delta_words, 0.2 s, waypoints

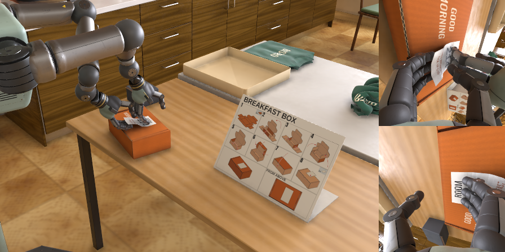R -145 891 1623, 35 91 21, -79 41 -46, 72, tips 0 -44 145, 23 46 147, 0 46 147, -23 46 146. L -238 894 1572, 61 71 36, 61 -71 36, 26, tips 0 20 144, 23 -20 147, 0 -24 146, -23 -20 147. Base. Camera 1011, 0 51 86, 100 0 0

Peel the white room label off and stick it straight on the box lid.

R down 9 near 2 tipaway 1 tipright 1 open 3t500500500i500503500m500502500r500502500 L left 1 up 1 near 1 tipaway 0 open 5t500507502i500501500m500502501r500501500 B500500500
